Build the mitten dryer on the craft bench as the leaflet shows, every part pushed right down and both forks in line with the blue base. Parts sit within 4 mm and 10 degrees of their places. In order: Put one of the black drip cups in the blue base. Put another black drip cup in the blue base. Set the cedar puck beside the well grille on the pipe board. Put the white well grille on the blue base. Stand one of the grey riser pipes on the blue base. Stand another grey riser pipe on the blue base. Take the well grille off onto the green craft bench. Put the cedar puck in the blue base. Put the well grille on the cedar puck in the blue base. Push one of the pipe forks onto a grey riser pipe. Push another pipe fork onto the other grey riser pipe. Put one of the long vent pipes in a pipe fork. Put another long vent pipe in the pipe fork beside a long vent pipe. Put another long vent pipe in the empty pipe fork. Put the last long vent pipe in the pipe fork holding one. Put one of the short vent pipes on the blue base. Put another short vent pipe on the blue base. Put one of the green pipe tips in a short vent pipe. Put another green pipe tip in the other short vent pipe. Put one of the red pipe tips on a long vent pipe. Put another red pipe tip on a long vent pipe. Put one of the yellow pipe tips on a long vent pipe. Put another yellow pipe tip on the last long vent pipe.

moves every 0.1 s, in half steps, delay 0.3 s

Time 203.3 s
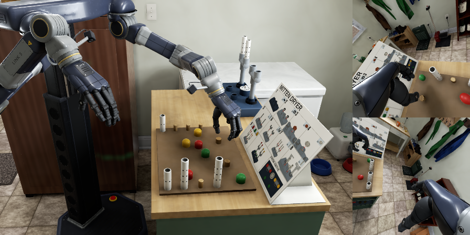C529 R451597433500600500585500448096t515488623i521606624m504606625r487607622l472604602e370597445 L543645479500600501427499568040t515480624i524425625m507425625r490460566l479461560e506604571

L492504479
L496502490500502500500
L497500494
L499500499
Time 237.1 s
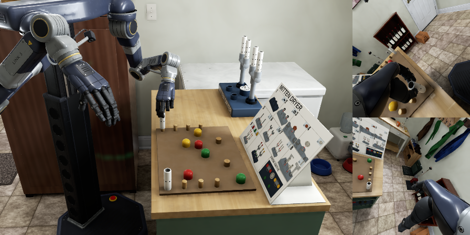C529 R451597433500600500585500448096t515488623i521606624m504606625r487607622l472604602e371597445 L488664559500600500518500598018t515471624i524439626m507437625r490460562l479460556e457643643

Lr500499497l500499498
L500494503m499506498l500500498
L500474503t501489497l500499498
L502450504t501488497r499499499
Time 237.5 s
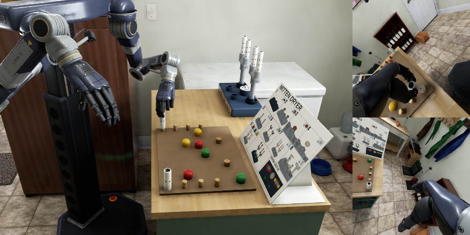C529 R451597433500600500585500448096t515488623i521606624m504606625r487607622l472604602e371597445 L488664559500600500518500598018t515471624i524439625m506437625r490460559l479460553e457643642

L510430510500496500500i499506498l500499499
L526422519500490500500t501487496r499499499
L550436531500480500500i499507498r500498499
L567456542500470500500
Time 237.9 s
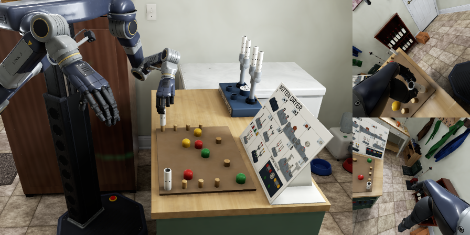C529 R451597433500600500585500448096t515488623i521606624m504606625r487607622l472604602e371597445 L489656560500600500518500598017t515471624i524439625m506438625r490459557l479459551e463642641

L570476548500464500500
L563490547500462500500
L558496544500462500500
L553500540500464500500e489494512
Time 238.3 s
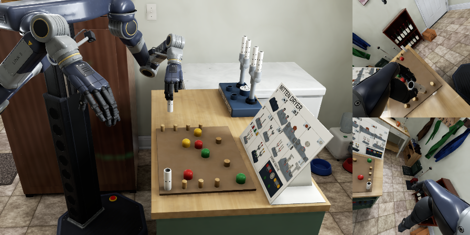C529 R451597433500600500585500448096t515488623i521606624m504606625r487607622l472604602e371597445 L501644566500600500500500600017t515470624i524439625m506437625r490457556l478458551e470638644

L550502540501464499500
L548502540501464499500
L545502537500464500500
L542502537500464500500
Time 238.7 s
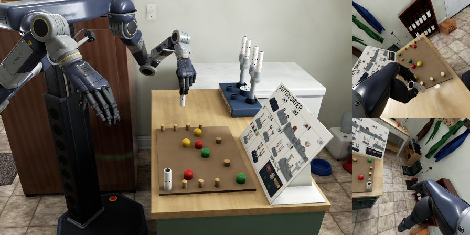C529 R451597433500600500585500448096t515488623i521606624m504606625r487607622l472604602e371597445 L513643575500600500472500596017t515470624i524439626m506437625r490457556l478458551e467638647

L539500537500464500500
L538500536501464499500
L538502536501464499500
L538502536500464500500
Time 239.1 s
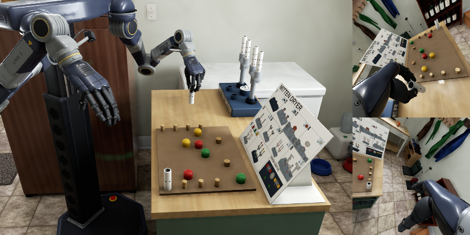C529 R451597433500600500585500448096t515488623i521606624m504606625r487607622l472604602e371597445 L523644584499600500447500585017t515470624i524439626m506437625r490457556l478458551e465638646

L536500537500464500500e500498503
L535500536501464499500e502498504
L533502537501464499500e503500503
L532502536500464500500e506500500
